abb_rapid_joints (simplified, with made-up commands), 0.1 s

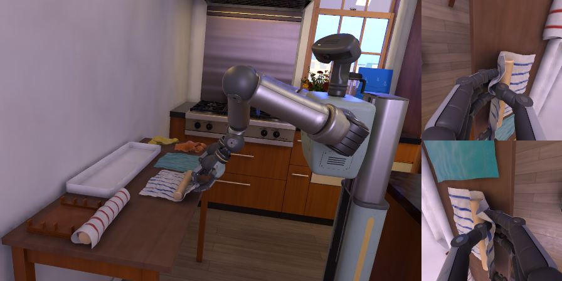R joints 113 21 -122 123 -65 -26 9, 532 -99 56, 53 -1 -85, -85 0 -53, 0, tips 0 -8 146, 23 -5 144, 0 9 149, -23 1 145. L joints 114 17 -123 123 -63 -26 13, 527 80 56, 54 0 -84, 84 0 54, 0, tips 0 6 144, 23 3 144, 0 -8 150, -23 2 144. Torso joints 684. Base. Camera 355 1157 545, 12 -96 -27, -99 -14 8
T_ROB_R: MoveAbsJ [112.8,20.8,-122.1,123.3,-64.6,-26.0,8.9], v10, fine, tool0;
T_ROB_R: g_MoveTo 0.0;
T_ROB_R: Set_thumb [0.0,-7.8,146.0];
T_ROB_R: Set_index [23.0,-5.4,143.8];
T_ROB_R: Set_middle [0.0,9.3,148.8];
T_ROB_R: Set_ring [-23.0,0.7,145.2];
T_ROB_L: MoveAbsJ [114.3,16.6,-123.5,123.5,-63.1,-26.1,13.1], v10, fine, tool0;
T_ROB_L: g_MoveTo 0.0;
T_ROB_L: Set_thumb [0.0,5.6,144.0];
T_ROB_L: Set_index [23.0,2.8,144.4];
T_ROB_L: Set_middle [0.0,-8.4,149.6];
T_ROB_L: Set_ring [-23.0,2.4,144.5];
Set_torso [683.8];
Set_base [0.0,0.0,0.0];

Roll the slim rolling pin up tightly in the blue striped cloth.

T_ROB_R: MoveAbsJ [113.8,22.8,-119.8,116.9,-63.5,-14.1,0.7], v300, fine, tool0;
T_ROB_R: Set_thumb [0.0,5.8,139.4];
T_ROB_R: Set_index [23.0,-5.4,144.2];
T_ROB_R: Set_middle [0.0,-2.8,144.3];
T_ROB_R: Set_ring [-23.0,-0.9,144.5];
T_ROB_L: MoveAbsJ [115.3,19.4,-121.3,117.5,-61.5,-14.6,4.5], v300, fine, tool0;
T_ROB_L: Set_thumb [0.0,-3.7,139.4];
T_ROB_L: Set_index [23.0,2.3,144.4];
T_ROB_L: Set_middle [0.0,4.8,144.1];
T_ROB_L: Set_ring [-23.0,2.2,144.4];
Set_base [-0.2,0.0,0.0];
